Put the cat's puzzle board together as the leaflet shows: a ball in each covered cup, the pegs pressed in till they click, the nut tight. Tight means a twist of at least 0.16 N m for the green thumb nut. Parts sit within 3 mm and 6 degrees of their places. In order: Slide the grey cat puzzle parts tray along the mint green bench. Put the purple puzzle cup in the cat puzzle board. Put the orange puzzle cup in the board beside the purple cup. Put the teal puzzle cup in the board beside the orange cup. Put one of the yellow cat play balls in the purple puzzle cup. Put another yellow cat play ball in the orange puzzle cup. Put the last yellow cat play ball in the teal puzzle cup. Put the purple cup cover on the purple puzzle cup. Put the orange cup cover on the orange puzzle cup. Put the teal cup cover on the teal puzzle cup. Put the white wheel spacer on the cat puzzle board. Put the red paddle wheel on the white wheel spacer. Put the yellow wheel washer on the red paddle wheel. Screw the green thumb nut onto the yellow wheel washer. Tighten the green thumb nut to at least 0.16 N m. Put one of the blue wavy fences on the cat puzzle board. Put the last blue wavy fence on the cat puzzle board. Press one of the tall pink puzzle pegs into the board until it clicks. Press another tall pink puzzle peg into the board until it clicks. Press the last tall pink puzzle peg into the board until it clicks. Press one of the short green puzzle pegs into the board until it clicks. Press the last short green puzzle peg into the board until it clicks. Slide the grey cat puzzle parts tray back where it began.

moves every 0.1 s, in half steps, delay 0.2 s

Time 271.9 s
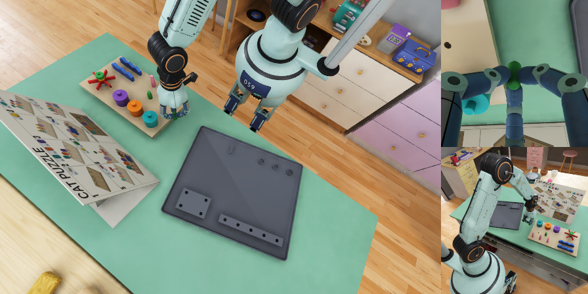C564 R480652352501600500530500405010t500487644i510507644m489506644e524519380

R453514562
R468516541
R483518520
R494512506
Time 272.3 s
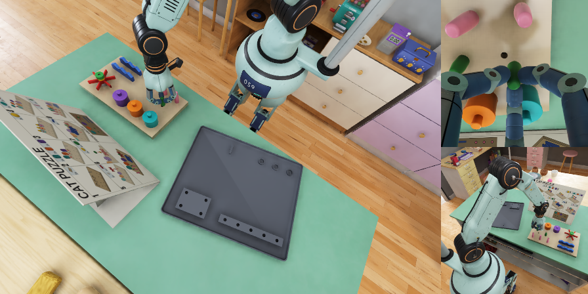C564 R468655367501600500530500404010t500487644i510507644m489506644e517522386

R499504502
hold
hold
R500502500502500501500
R500504500
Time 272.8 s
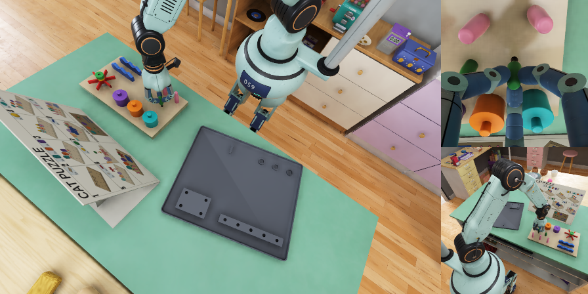C564 R466657368500600500530500404010t500487644i510507644m489506644e515523387

R501508498502500501500t500517490i481487486m519488486
R500510500
R500510500
R500510500
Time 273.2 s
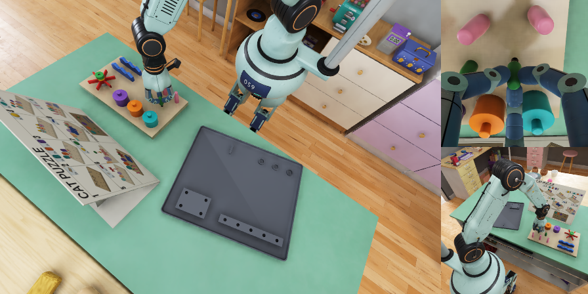C564 R466658368500600501530501405010t500487644i510507644m489506644e514524386

R500510500
R500512500
R500514500
R500514500
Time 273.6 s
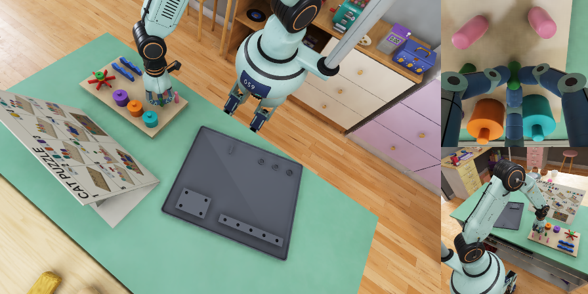C564 R466660368500600502530502405010t500487644i510506644m489506644e513525386

R500516500
R500518500
R500520500
hold
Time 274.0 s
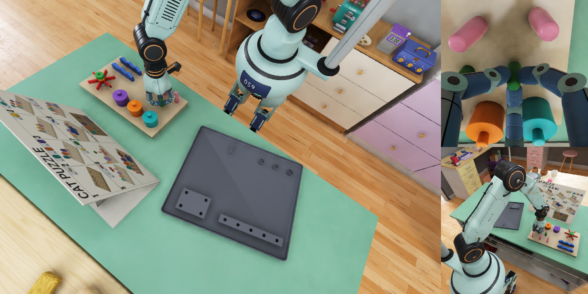C564 R466661368499600502530502405009t500487644i510506644m489506643e513526385

hold
R500506500t500516491i480488486m520489487
R500500500t500512494i484491490m515491491
R500500500t500504498i494497497m506497497
R500500500t500499500i501500500m499500500
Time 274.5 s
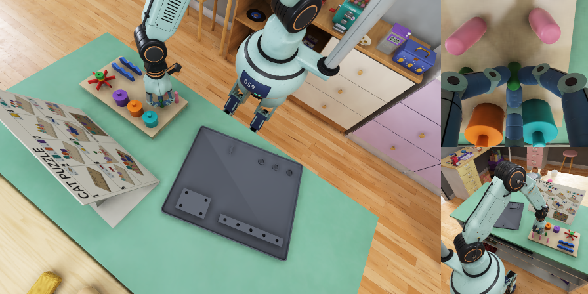C564 R467662368499600502530502405009t500487644i510506644m489506643e512526385

Rt500497500i503501500m498501500
Rt500497500i503501500m497501500
hold
Ri501501500m499501500
Rt500498501i503502501m498502501
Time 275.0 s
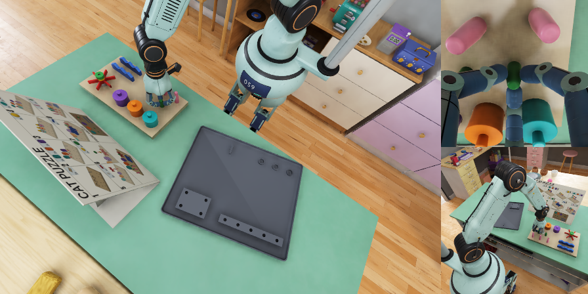C564 R467662368500600502530502405015t500483645i513508644m487507644e512526385

Rt500497501i504502501m497503501
Rt500496501i505502502m496503502
Rt500497501i504502502m496502502
Rt500498501
hold
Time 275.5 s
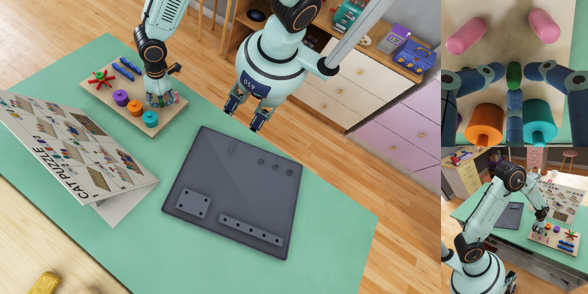C564 R467662368500600502530502405025t500479646i518510646m483510645e512526385

R500498500t500499500
R500486500
R500474500
R508464498
R519460493501502498500i499500500m501500500
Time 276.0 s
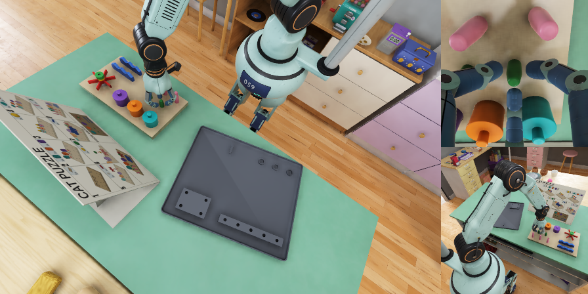C564 R466660368499600502530502405028t500477646i519511647m481511647e513525386

R544468482501508498500t500504499i494497498m506497498
R567480471500512500500t500499500i499500500m501500500
R587488461500514500500t500505498i494496497m506496497
R595492459498518499500t500500501i502501501m498501501
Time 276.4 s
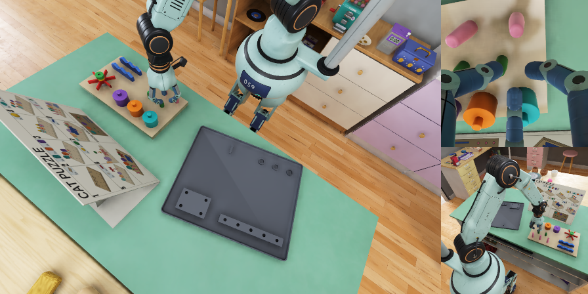C564 R471653366500600502527502404027t500478646i518511646m482510646e519520386

R599496457498522499500
R599498457498524499500
R599500457498524499500
R600502458498526499500
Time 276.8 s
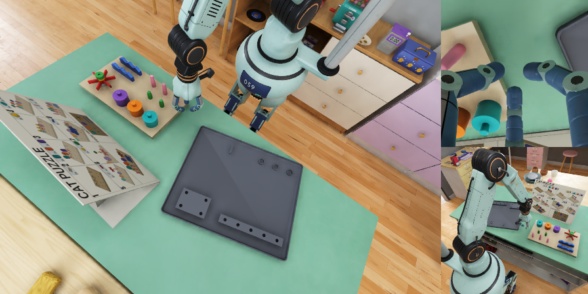C564 R494651357499600502512502401024t500479647i517510646m483510646e530514383

R599506457499526497500
R599508457499526497500
R599510457498526499500
R599512457497524498500
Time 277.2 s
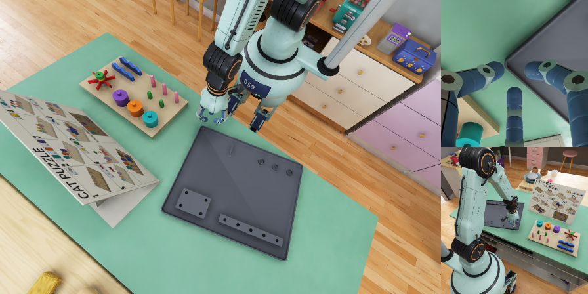C564 R513651349499600502494502400025t500479647i518510647m482510647e540511379

R599516457498522496500
R596522458499520497500
R588530463498518499500
R571536468498514499500
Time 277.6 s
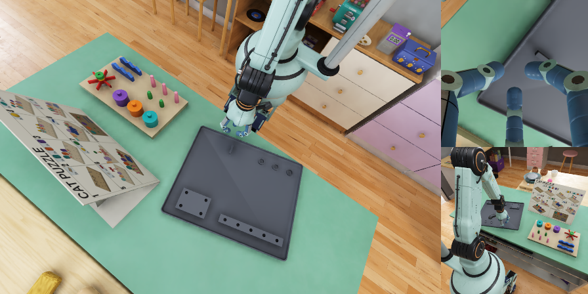C564 R538654339500600501475501403026t500479647i518510647m482510647e549511373

R546536479499508497500
R520530491499504497500
R507518497
hold
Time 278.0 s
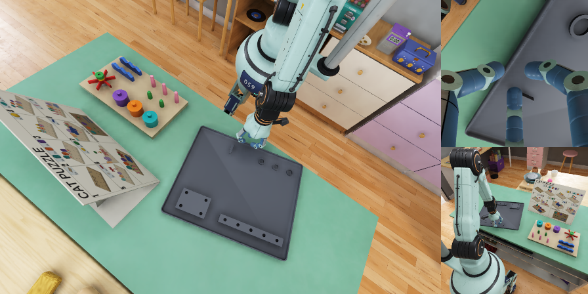C564 R550661334500600501467501406026t500479647i518510647m482510647e554516364

R500502500
hold
hold
hold
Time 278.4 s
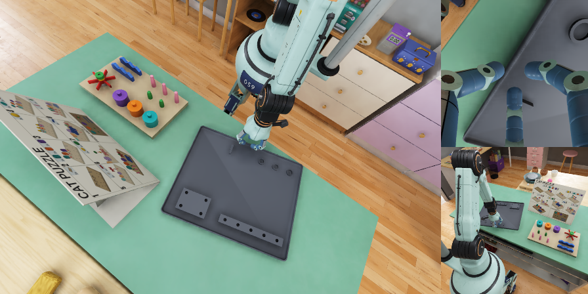C564 R551663333500600501466501406026t500479647i518510647m482510647e554518362

R500514500
R500526500
R500530500
R500526500
R500516500
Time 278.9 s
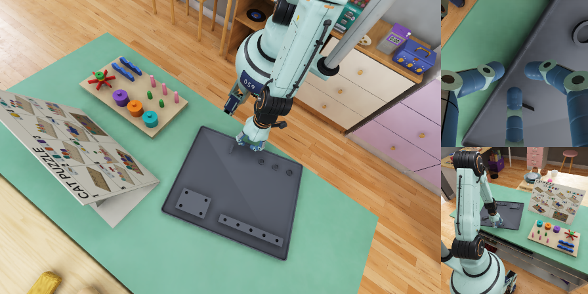C564 R551666333500600501466501406026t500479647i518510647m482510647e553520360

hold
hold
Rt500505500i496498500m504498500
hold
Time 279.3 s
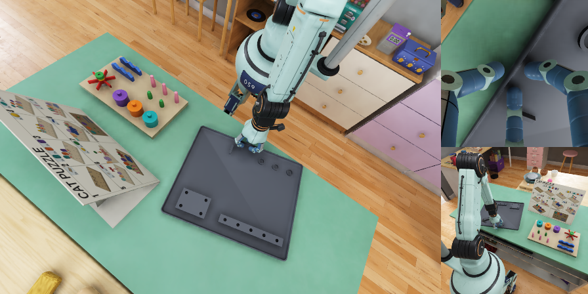C564 R551669333500600501466501406025t500479647i518510646m482510646e553522357

Rt500506500i496498500m504498500
Rt500506500i496498500m504498500
Rt500505500i496498500m504498500
Rt500500499i496498500m504498500
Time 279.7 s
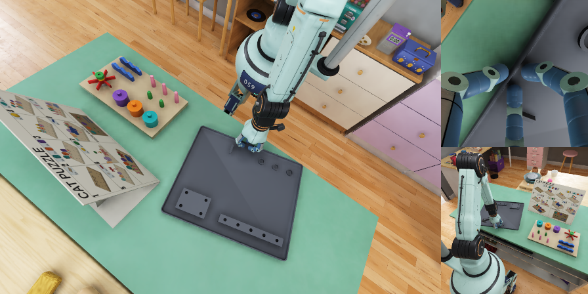C564 R551669333500600501466501406016t500485647i514508646m486508646e553522357

R500502500i496498500m504498500
Ri496498500m504498500
Ri496498500m504498500
Ri496498500m504498500
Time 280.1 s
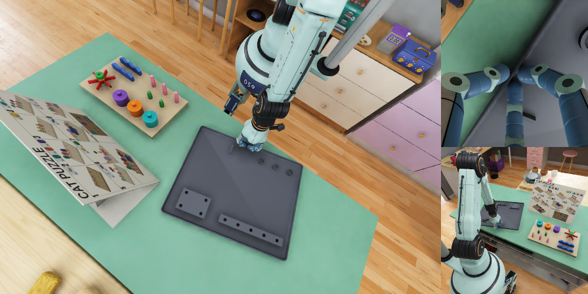C564 R551669333500600501466501406009t500485646i510506646m490506646e553522357

Ri496498500m504498500
Ri496498500m504498500
Rt500504499i495497497m505497497
Rt500511495i486492490m514492490
Rt500518491i479488483m521488483
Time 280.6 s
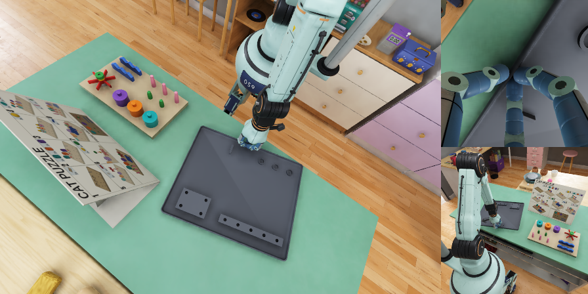C564 R551669333500600501466501406004t500485646i507504647m493504647e553522357

Rt500517490i478488482m522488482
Rt500517491i478488483m522488483
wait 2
R498500492
R497500482
R495498466
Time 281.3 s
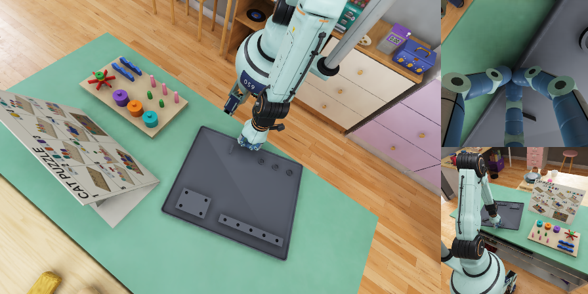C564 R551670333500600501466501406000t500488645i505502645m495502645e553523357

R494498456
R490500443500502500500t500517490
R489498433
R489498425497502501500
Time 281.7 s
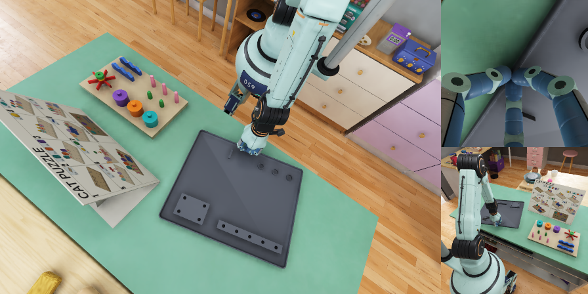C564 R550670327500600501466501406000t500488646i505502645m495502645e553524355

R490498428
R491498438500502500500
R491498453500502500500
R495498466
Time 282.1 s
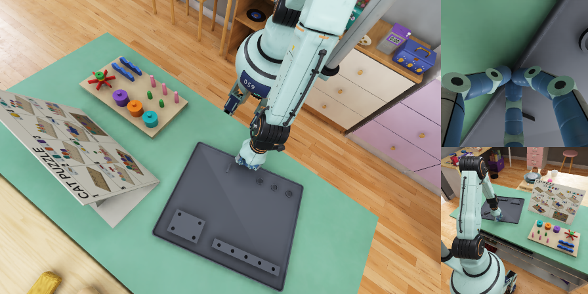C564 R548670312500600501464501407000t500488646i505502645m495502645e553528351

R496498479
R497498489
hold
hold
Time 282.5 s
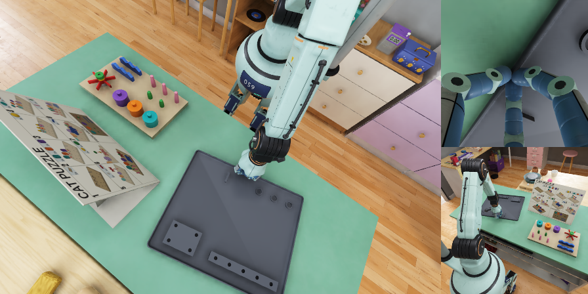C564 R547670305500600501463501407000t500488645i505502645m495502645e553532349

Rt500513493i483491488m517491488
Rt500504498i494497497m506497497
Rt500499500i501500500m499500500
Rt500497500i503501500m497501500
Rt500496499i504502499m496502499
Rt500491500i510506500m490506500
Ri511507501m490506501
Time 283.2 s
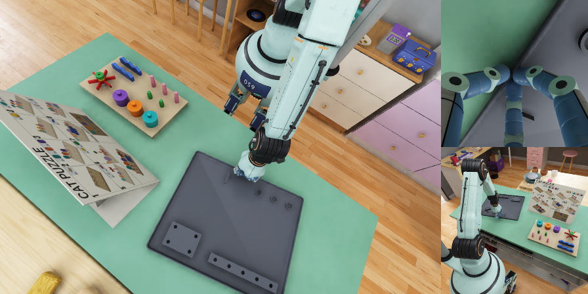C564 R547670304500600501463501407003t500486646i507503646m493503646e553532349

Rt500498501i508505501
Rm496503501
hold
hold
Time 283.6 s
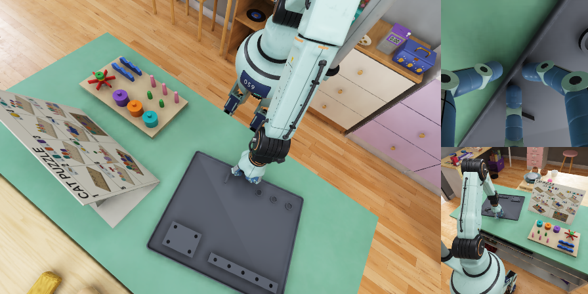C564 R547670304500600501464501407023t500477646i516509646m485508646e553532349

hold
R500488500
R500474500
R502452501
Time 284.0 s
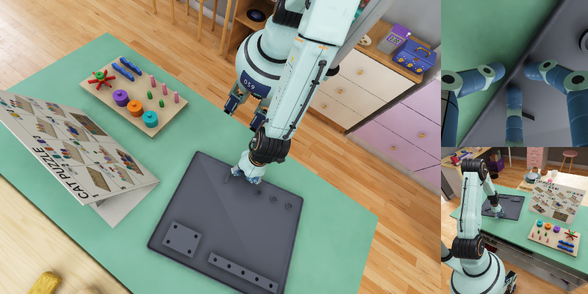C564 R547669304500600501464501407024t500480646i518510646m482510647e553532349

R500432500
R499414502
R497404505t500494500i505503500m495503500
R482406517t500482500i516509500m484509500
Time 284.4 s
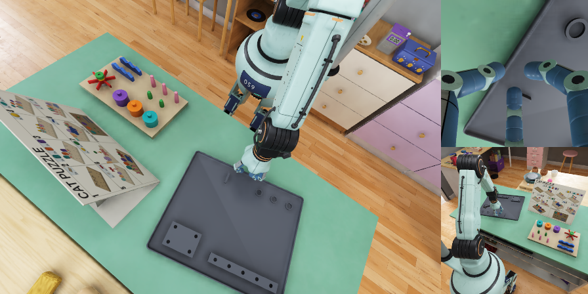C564 R547657304500600500463500407025t500480646i518510646m482510647e554525354

R468416530t500476500i521512500m479512500
R455432543t500481500i517510500m483510500
R452452548
R461470537
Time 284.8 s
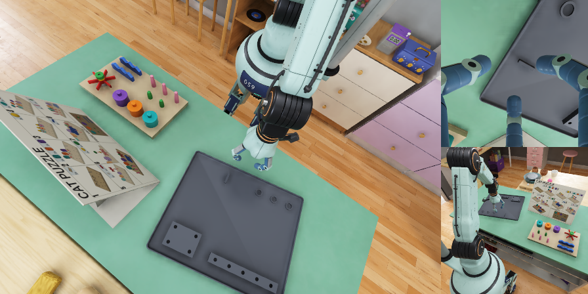C564 R542637309500600500464500407061t500461647i533519647m467519647e555513367

R474484524
R486494512
hold
hold
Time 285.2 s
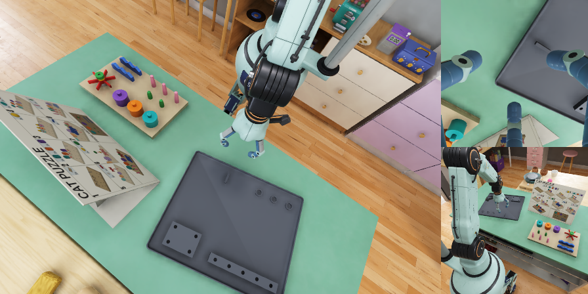C564 R535632316501600500463500407074t500455647i539522646m461522647e554508376

hold
hold
hold
hold
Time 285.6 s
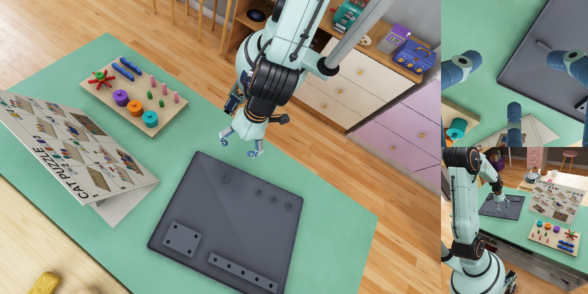C564 R534632316500600501464501407074t500455647i539522646m461522647e554508376

hold
hold
hold
hold
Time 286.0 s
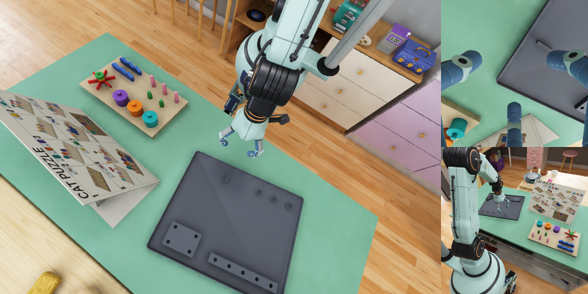C564 R534632316500600501464501407074t500455647i539522646m461522647e554508376

done
